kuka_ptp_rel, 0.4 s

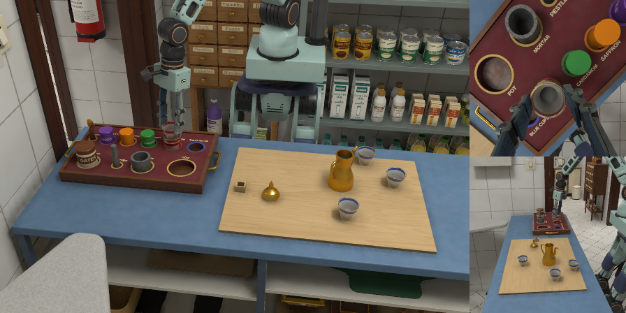R joints 27 29 -12 110 12 33 -13, 433 -293 111, 12 -7 -99, -55 -83 0, 53. Torso joints 417. Base. Camera 1681 76 904, -81 -11 -58, -14 99 0

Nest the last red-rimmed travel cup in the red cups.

PTP_REL {A1 0.65, A2 2.20, A3 0.78, A4 0.28, A5 0.75, A6 -2.45, A7 -0.68}
GRIP(42.6)
